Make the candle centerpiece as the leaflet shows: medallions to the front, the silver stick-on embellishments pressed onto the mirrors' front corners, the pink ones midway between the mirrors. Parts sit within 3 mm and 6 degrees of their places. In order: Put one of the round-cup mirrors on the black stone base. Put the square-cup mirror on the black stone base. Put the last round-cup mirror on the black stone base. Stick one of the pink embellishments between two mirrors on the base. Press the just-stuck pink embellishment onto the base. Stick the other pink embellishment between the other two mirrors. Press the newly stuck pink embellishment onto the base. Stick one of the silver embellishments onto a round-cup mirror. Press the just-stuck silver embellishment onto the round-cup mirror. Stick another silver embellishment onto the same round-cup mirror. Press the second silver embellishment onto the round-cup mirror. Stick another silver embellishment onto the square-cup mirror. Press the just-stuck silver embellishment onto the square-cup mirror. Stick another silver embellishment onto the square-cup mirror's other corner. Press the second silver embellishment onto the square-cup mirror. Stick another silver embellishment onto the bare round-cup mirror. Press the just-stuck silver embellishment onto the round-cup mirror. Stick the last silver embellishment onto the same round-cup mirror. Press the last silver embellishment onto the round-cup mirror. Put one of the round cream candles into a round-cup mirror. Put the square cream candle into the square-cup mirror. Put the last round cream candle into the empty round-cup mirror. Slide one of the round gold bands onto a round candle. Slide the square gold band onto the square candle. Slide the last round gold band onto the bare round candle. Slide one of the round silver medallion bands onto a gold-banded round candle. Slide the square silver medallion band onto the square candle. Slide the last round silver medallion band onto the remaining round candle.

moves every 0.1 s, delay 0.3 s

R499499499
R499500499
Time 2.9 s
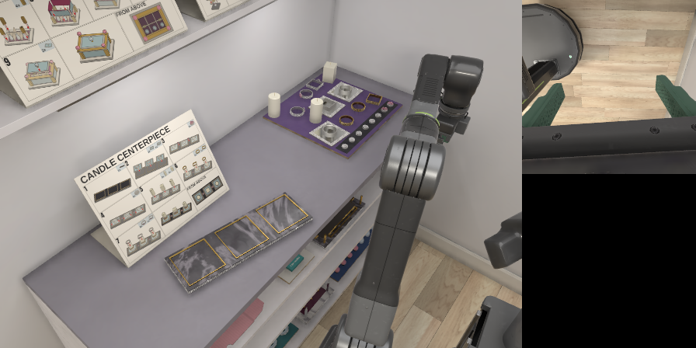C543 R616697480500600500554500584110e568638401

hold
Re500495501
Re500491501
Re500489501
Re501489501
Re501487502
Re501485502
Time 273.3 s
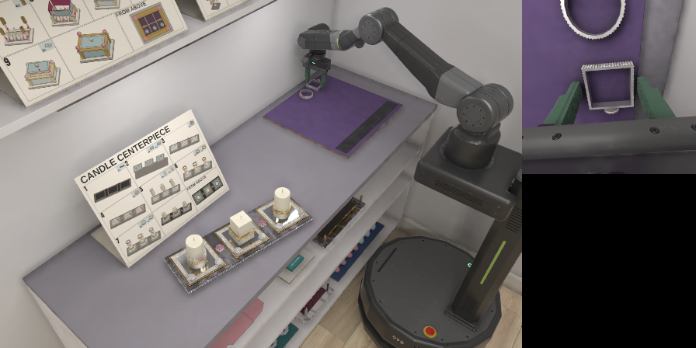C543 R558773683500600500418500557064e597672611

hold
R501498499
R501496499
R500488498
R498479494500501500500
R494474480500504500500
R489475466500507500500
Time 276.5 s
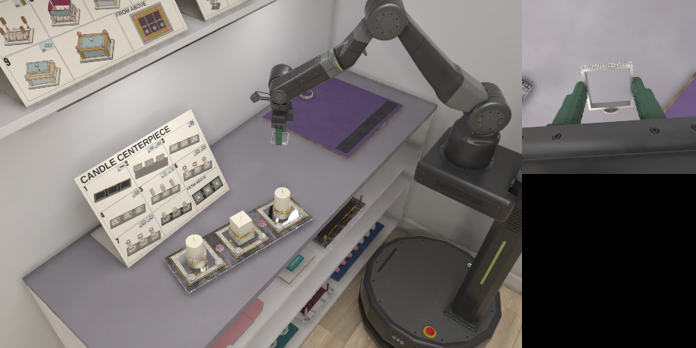C543 R514749556501600500521500598053e581630534

R484495451499514500500
R484494451500514500500
R484493450500513501500
R484494450499512501500
R484495451499512500500
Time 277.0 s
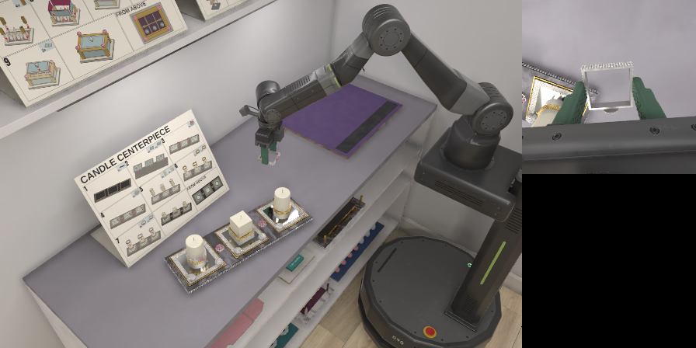C543 R505747528501600500546499589053e579634519

R484495451500512500500
R484494450500512501500
R484494450499511501500
R484495451499511500500
R485497453500510500500
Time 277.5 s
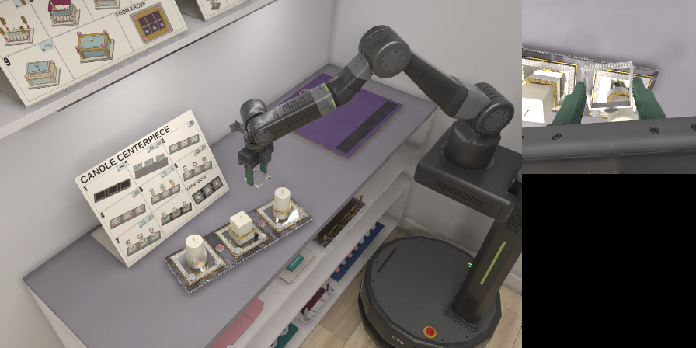C543 R495744500501600501566499575053e576642505

R486499457500509500500
R491504469500506501500
R495508483499503501500
R499505494
hold
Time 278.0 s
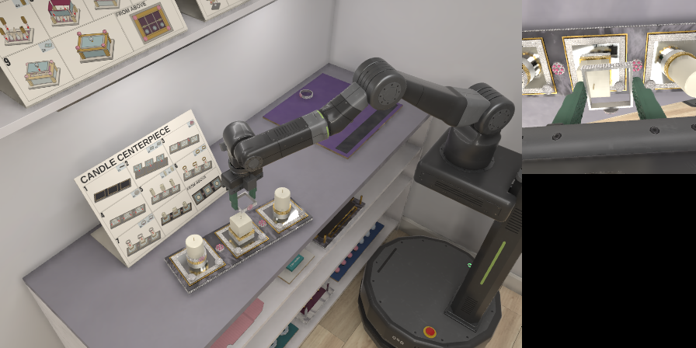C543 R487743476501600501578499562053e573655494

R501498500500500500500
R501499500
hold
hold
hold
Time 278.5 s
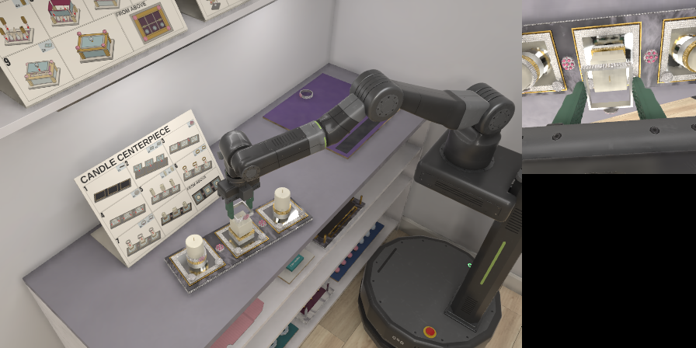C543 R485745472500600500580500560053e572660491

R502498501
R503498501
hold
R502499501
hold
hold
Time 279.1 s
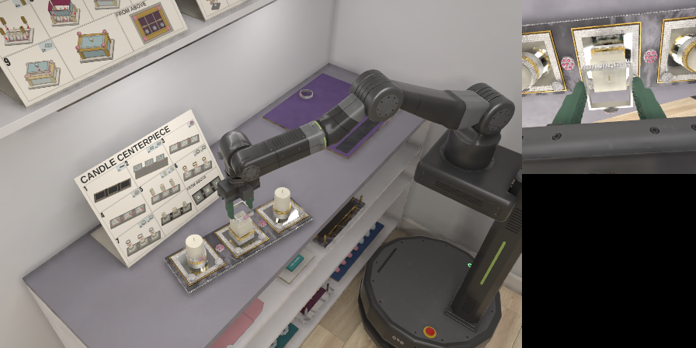C543 R486745472500600500580500560053e572659491

R501505500
R501512500
R501513500
R502510500
R502506500500499501500
R501504500
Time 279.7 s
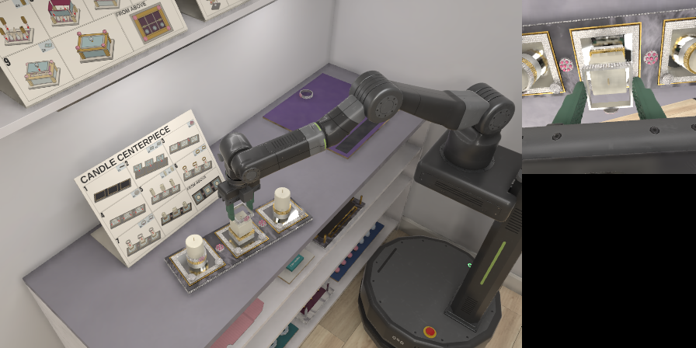C543 R486749472501600500580500560053e572661491

R501504500500500500500
R501505500
hold
hold
hold
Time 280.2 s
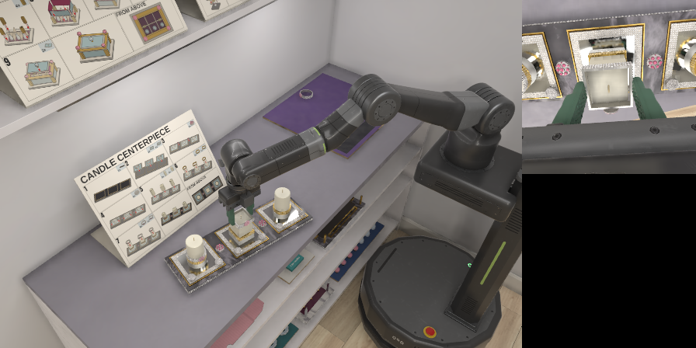C543 R486752472500600500580500561053e571663491

R502506500
R502513500
R501517500
R501517501
R501513501
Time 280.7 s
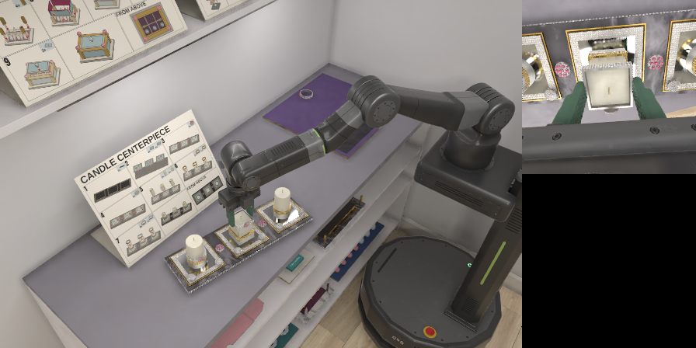C543 R486755472500600500580500560053e571665491

R502509500
hold
hold
hold
R501500500500500500513
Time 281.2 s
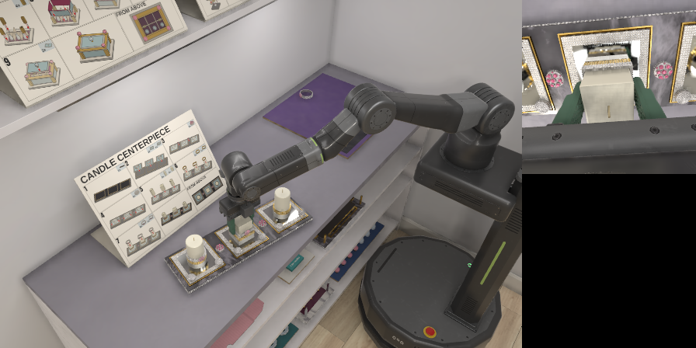C543 R486763472500600500580500561053e570668490

hold
hold
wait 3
R502492501
R502482501
R501469501
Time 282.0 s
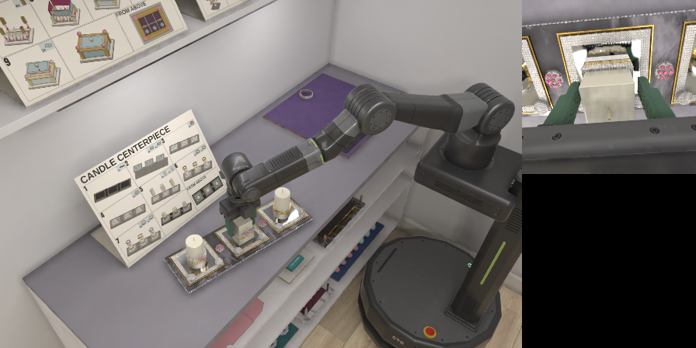C543 R486763472500600500580500560066e570669490

R502457502
R504452510500502500500
R509456523500506500500
R513468537500509500500
R516482546500511500500
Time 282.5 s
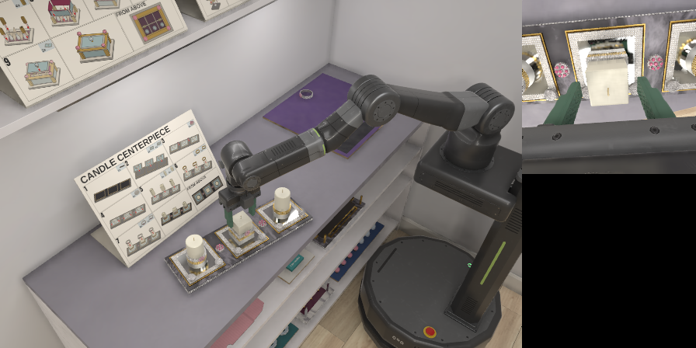C543 R486748473500600500580500560066e573657493

R517494550500512500500
R518501551500512500500
R518504551500512500500
R518505551501512500500
R518506551501513500500
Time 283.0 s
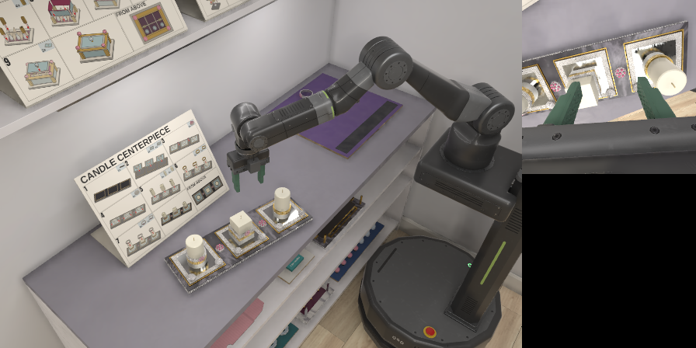C543 R492737493500600500589500546066e577641503

R518507551500513500500
R518506552500513499500
R518506551500513499500
R518506551500514500500
R518506551501514500500
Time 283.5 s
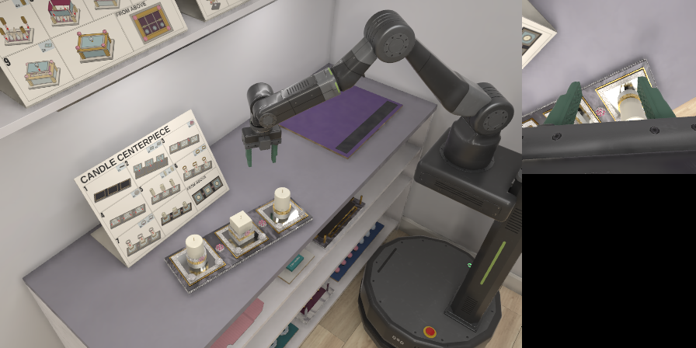C543 R502741524500600500598500521066e581631521

R517506551501514500500
R518507551500514500500
R518507551500514500500
R518506551501514500500
R518506551501515500500
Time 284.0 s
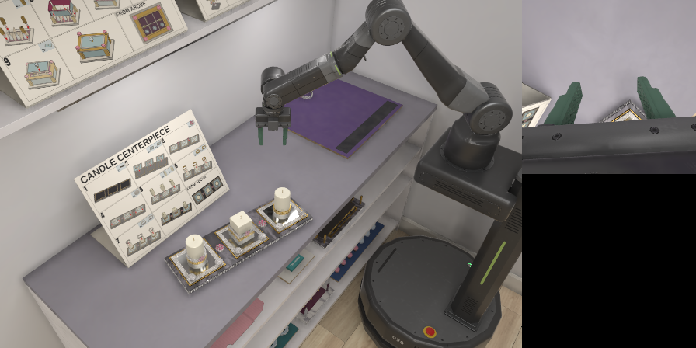C543 R511745553500600500600500494066e582629536

R518506551500515500500
R517506551500514500500
R517506551501514500500
R518507551501514500500
R518507551500514500500
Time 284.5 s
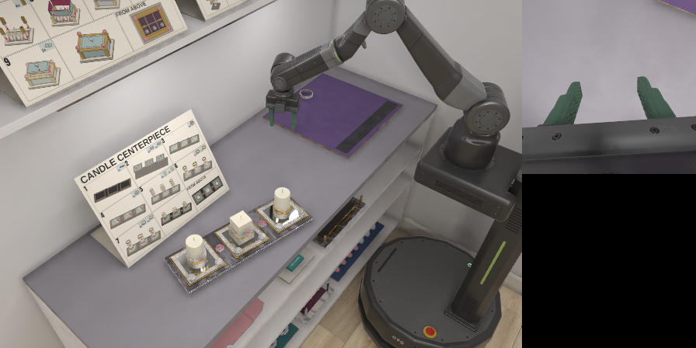C543 R520749581500600499594499466066e584630552

R518507551500514500500
R518506551501513501500
R518506550501513500500
R517506550500513500500
R518507551500513500500
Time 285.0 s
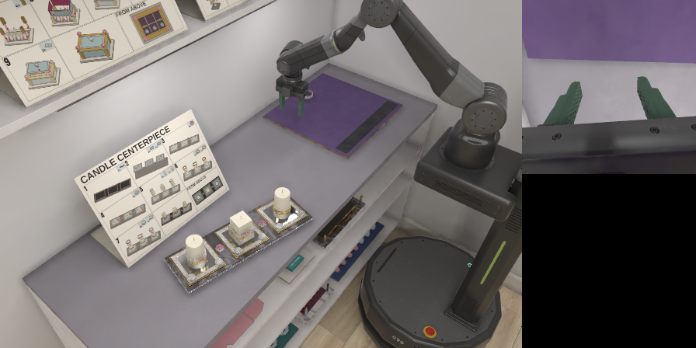C543 R530753610500600500582499442066e586635569

R518507551501512500500
R518507550501511500500
R517507550500511500500
R517508549500511500500
R516509547501510500500
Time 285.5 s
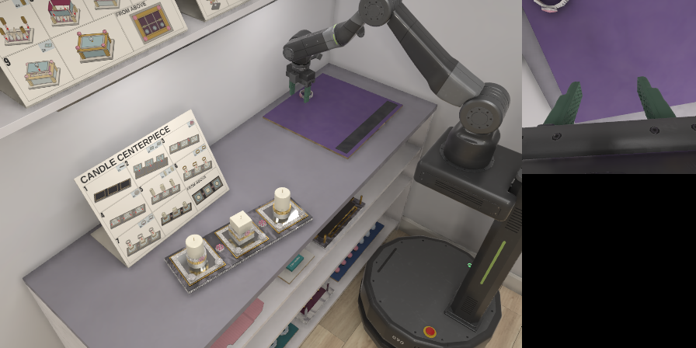C543 R539757639500600500565500424066e589644586

R513510538501508500500
R509513524500505500500
R504510511
R502504503
R500500500501500501500
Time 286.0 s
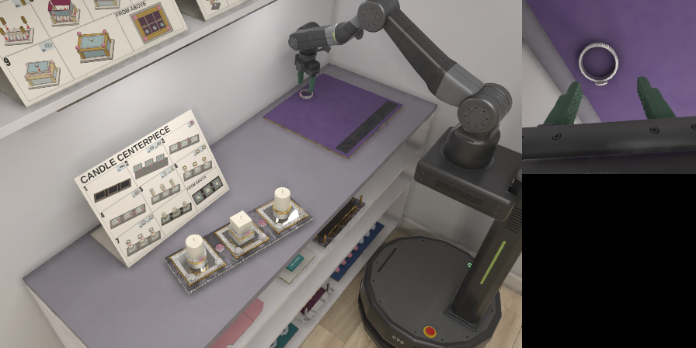C543 R546763663501600499550499414066e592657600

R500499499
hold
R500503499500499500500
R501509499500498500500
R501513499501497500500
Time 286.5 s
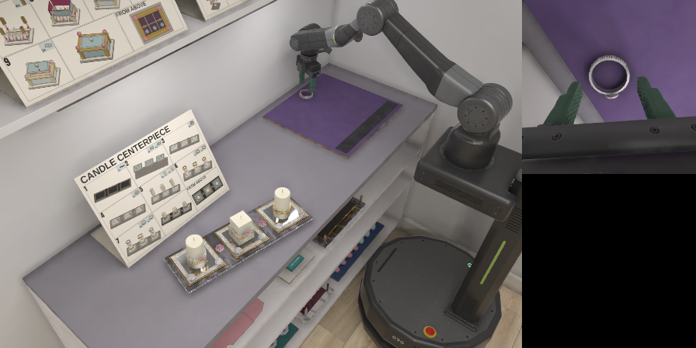C543 R547765665500600500550500413066e592657600

R500514499
R500512498500499500500
R501509499
R501505500
hold
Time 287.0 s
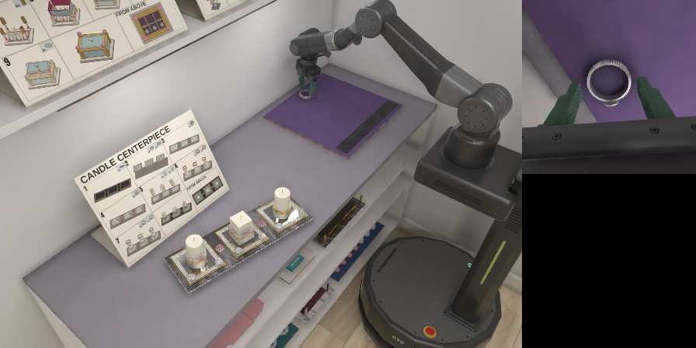C543 R547771665500600500552500415066e591662601

hold
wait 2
R500499499
R500499498
hold
R500499499
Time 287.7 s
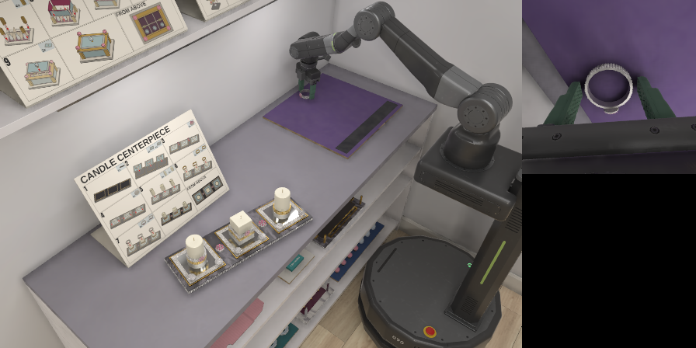C543 R547773665500600500553500415066e591663602

R500499499
hold
R500499499500500500478
hold
hold
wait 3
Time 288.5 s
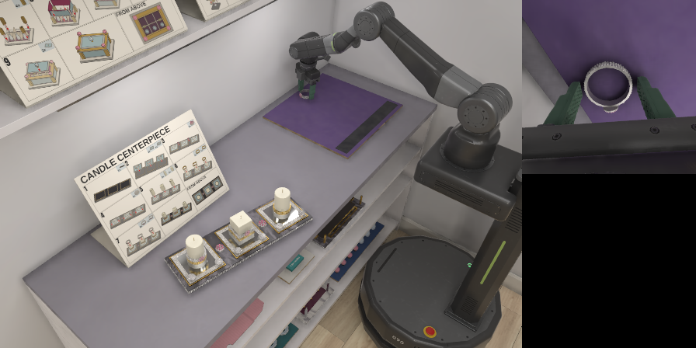C543 R547773665500600500553500415058e591663601

hold
R501499499
R501497499
R500490496
R499483490500499500500
R496482475500495500500
R494485461500491500500
R492487453500489500500
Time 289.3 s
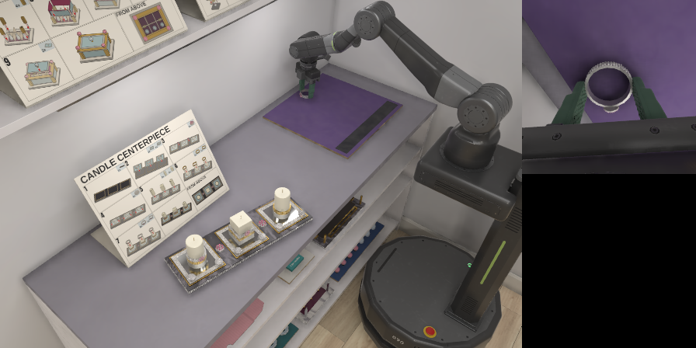C543 R547772664500600500553500415054e591661601

R491488450500488499500
R491490449500487499500
R491490449500487500500
R492490450499486500500
R492490450499486500500
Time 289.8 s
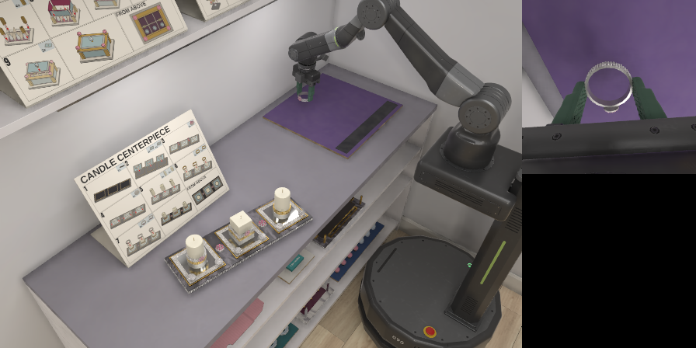C543 R542763641500600501568500427054e589643585

R492491450500486500500
R491491450500485500500
R491490450499485500500
R492490450499485500500
R492490450500484500500
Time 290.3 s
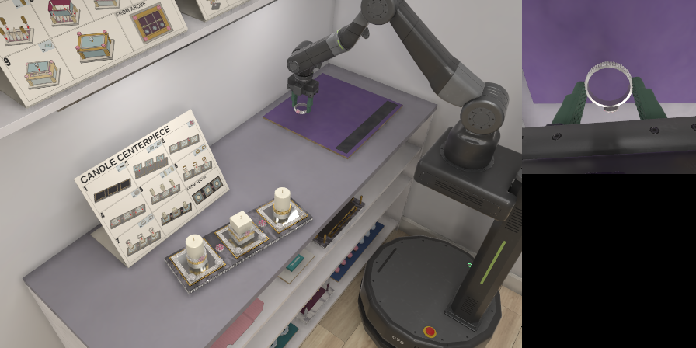C543 R538759616500600501584500445054e587635572

R492491449500484500500
R491491450499484500500
R491490450499484500500
R492490450500485500500
R493491450500485500500
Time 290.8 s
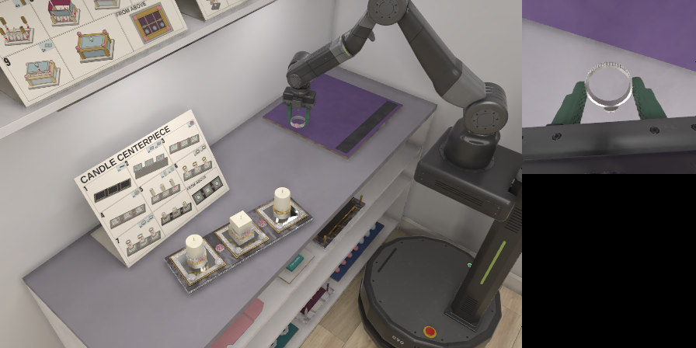C543 R533754585500600501597500476054e587626551

R492490451499484501500
R492490451499484500500
R492490450500485500500
R491490450500485500500
R492490450499485500500
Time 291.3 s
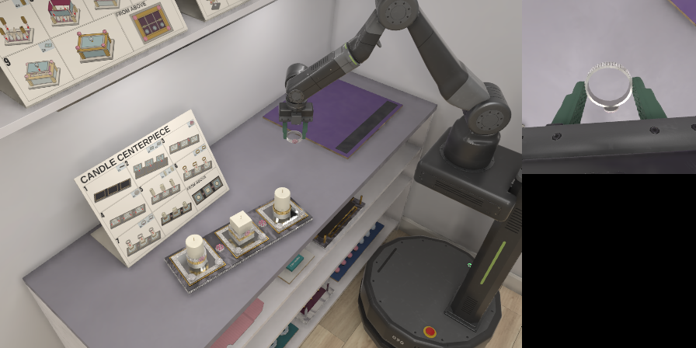C543 R528749559500600501600500503054e588622538

R492491450499486500500
R492491450499486500500
R492491451500486500500
R492490451500487500500
R492491450499488501500
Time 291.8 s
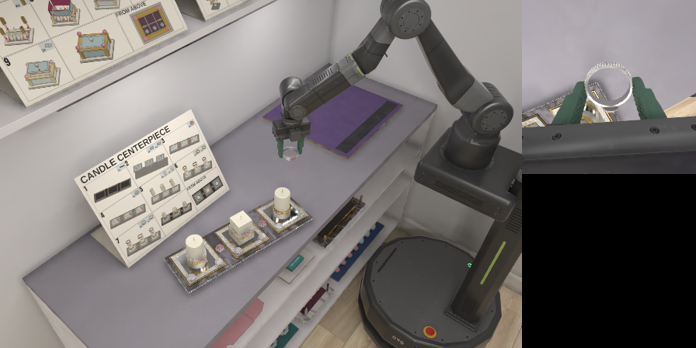C543 R523744529500600500594500534054e590621520

R493493452499489501500
R493495457500490500500
R495501469500493500500
R498507483499496500500
R500505493
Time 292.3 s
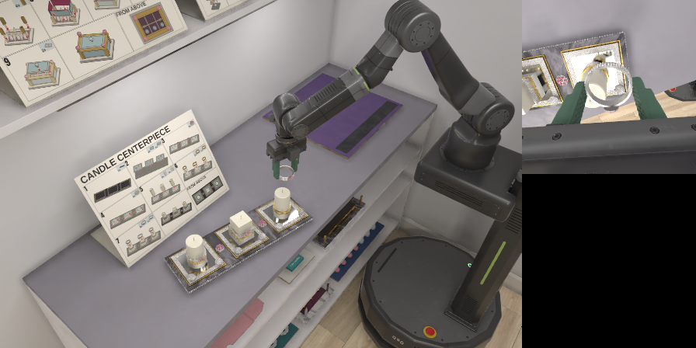C543 R518740504500600500584500554054e591623509

hold
hold
hold
hold
hold
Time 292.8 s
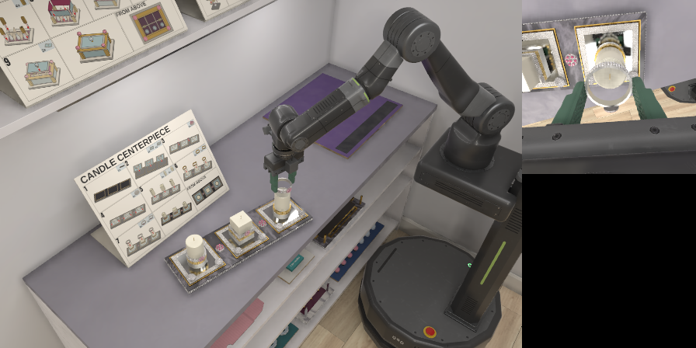C543 R517742494500600500580500560054e589626504

R501500502
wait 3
R502505500
R502511500
R501512500
R501509500
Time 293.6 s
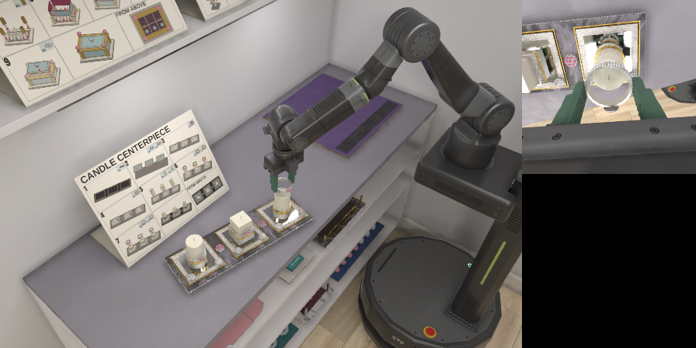C543 R517743495500600500580500560054e589626504

R502507500
R501505500
R501505500
R501504500
R501502500
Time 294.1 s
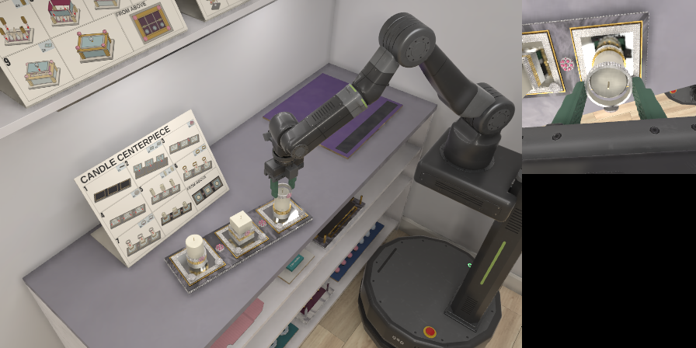C543 R517748495500600500580500560054e587628503

hold
hold
R502505501
R502512501
R501517500
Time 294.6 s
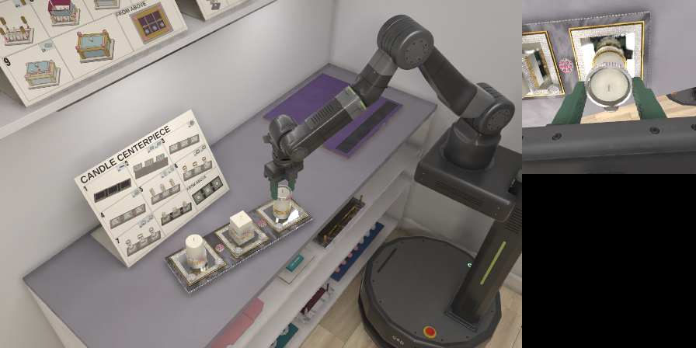C543 R517750494500600500580500560054e586630503

R501520500
R501519500
R501516500
R501511500
R501507500
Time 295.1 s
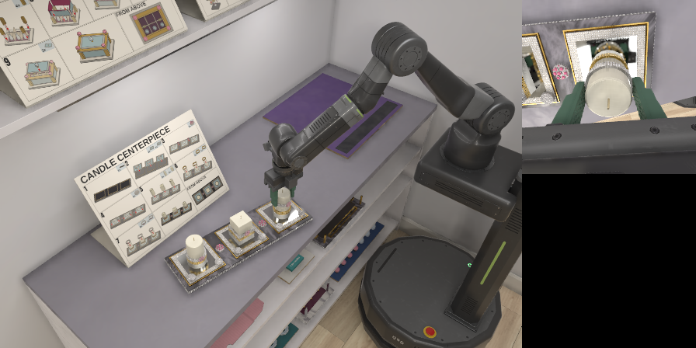C543 R517759495500600500580500560054e582635501

hold
hold
R501500501500500500512
hold
hold
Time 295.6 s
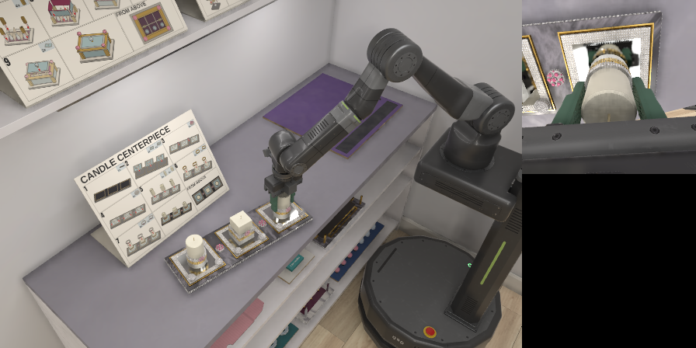C543 R517763495500600500580500560054e581637501

hold
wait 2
R501497500
R501488500
R501478500
R502466500
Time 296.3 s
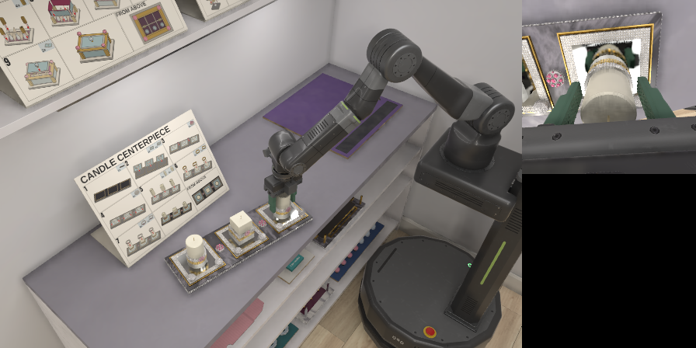C543 R517763495500600500580500560066e581637501

R501457499
R499452494
R495452487
R491457478
R487463470
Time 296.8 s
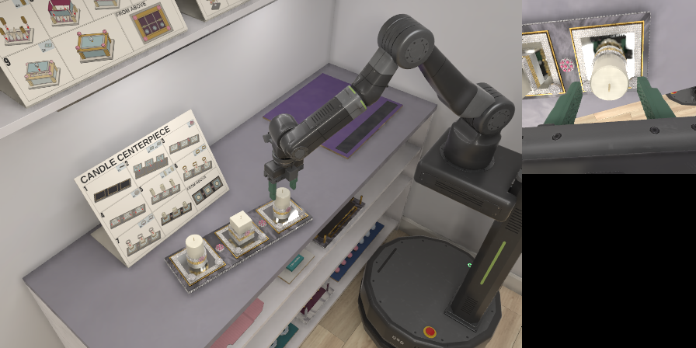C543 R516744493500600500580500560066e589627503

R485469464
R484473461
R483477459
R482479458
R483482460
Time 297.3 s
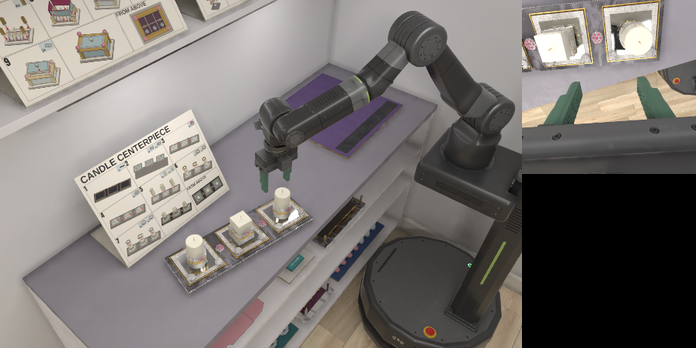C543 R509724476500600500580500560066e591627497

R484485463
R489494474
R494502484
R498503494
hold
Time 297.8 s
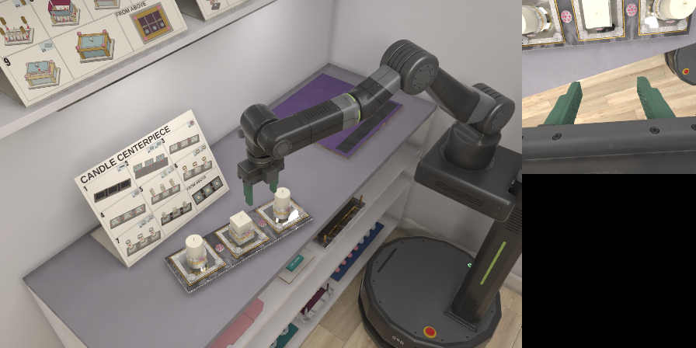C543 R500716456500600500580500560066e586640486

hold
hold
hold
hold
hold
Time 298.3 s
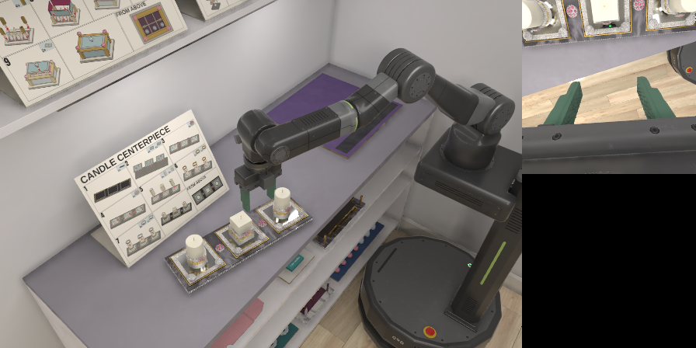C543 R499717454500600500580500560066e585642485

hold
hold
hold
hold
hold
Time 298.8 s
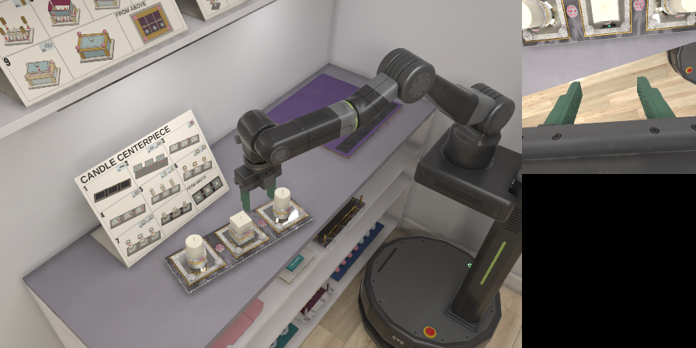C543 R499717454500600500580500560066e585642485

hold
hold
hold
hold
hold
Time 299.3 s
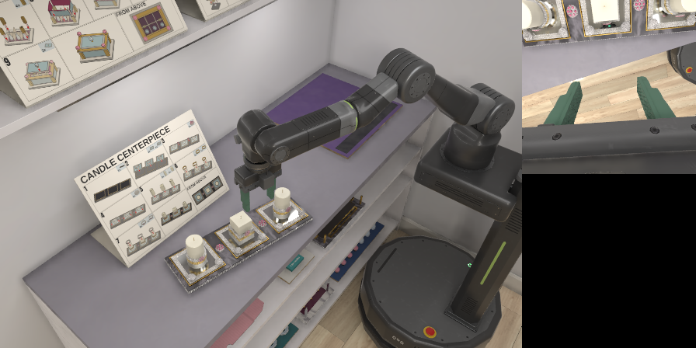C543 R499717454500600500580500560066e585642485

done
